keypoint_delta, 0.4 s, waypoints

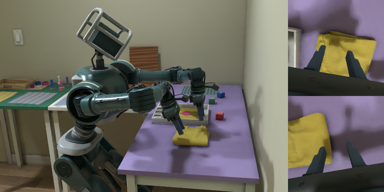R 137 622 1419, 39 92 -8, -20 0 -98, 46. L 251 618 1560, 12 99 -5, -25 -1 -97, 47. Base. Camera 1497, -1 31 95, 100 5 0

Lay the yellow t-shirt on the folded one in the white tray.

R469507503523489496523489496 L515499469484503509480501510
